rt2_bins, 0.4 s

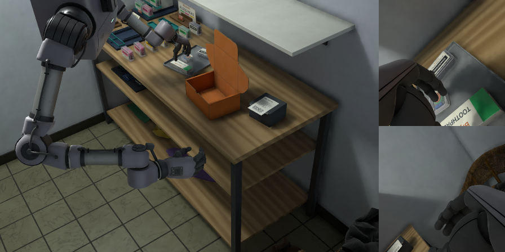R 387 -218 204, 25 93 -26, 97 -26 0, 26, tips 15 27 124, 22 67 126, 5 67 125, -13 67 122, -32 68 110. L 205 627 78, -13 11 -98, -64 -77 0, 58, tips 15 -10 124, 24 -83 126, 5 -83 125, -14 -84 122, -36 -84 109. Base. Camera 585 -1301 1205, -15 76 -63, 99 14 -6

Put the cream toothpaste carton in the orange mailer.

0 128 128 128 128 128 128 186 128 128 128 128 128 128 128 128 128 128 128 128 128 128 128 128 129 127 127 128 128 100 128 128 128 128 128 128 128 128 128 128 128 128 128 128 128 128 128 128
